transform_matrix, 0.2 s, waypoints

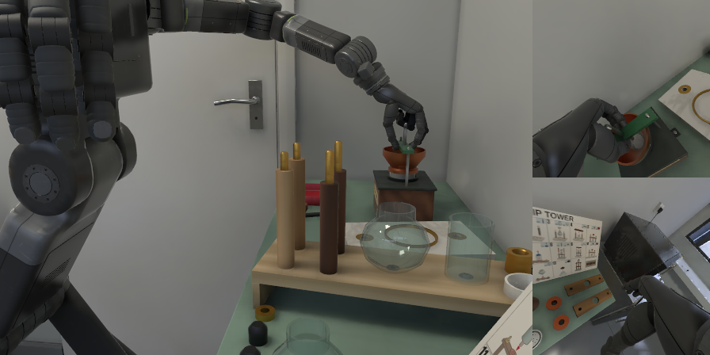R 288 -500 348, 0 0 -100, 50 -87 0, 96, tips 15 -12 123, 21 106 124, 4 106 125, -13 107 122, -28 104 102. L 586 278 172, 3 -1 -100, -100 2 -3, 18, tips 15 -31 124, 23 -64 125, 6 -64 125, -10 -43 56, -22 -42 51. Base. Camera 440 -759 377, -15 95 -26, 99 15 -3
right matrix: 0.865 0.501 -0.003 0.288 0.501 -0.865 0.003 -0.500 -0.001 -0.004 -1.000 0.348; gripper: 0.096; thumb: 0.015 -0.012 0.123; index: 0.021 0.106 0.124; middle: 0.004 0.106 0.125; ring: -0.013 0.107 0.122; little: -0.028 0.104 0.102
left matrix: -0.023 -0.999 0.032 0.586 -1.000 0.022 -0.007 0.278 0.006 -0.032 -0.999 0.172; gripper: 0.018; thumb: 0.015 -0.031 0.124; index: 0.023 -0.064 0.125; middle: 0.006 -0.064 0.125; ring: -0.010 -0.043 0.056; little: -0.022 -0.042 0.051
base: 0.000 0.000 0.000

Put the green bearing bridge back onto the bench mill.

right matrix: 0.865 0.502 0.002 0.288 0.502 -0.865 -0.001 -0.501 0.001 0.002 -1.000 0.348
left matrix: -0.018 -0.999 0.030 0.586 -1.000 0.018 -0.001 0.277 0.001 -0.030 -1.000 0.172; gripper: 0.003; thumb: 0.016 -0.045 0.120; index: 0.023 -0.057 0.123; middle: 0.006 -0.057 0.123; ring: -0.011 -0.043 0.056; little: -0.021 -0.041 0.052
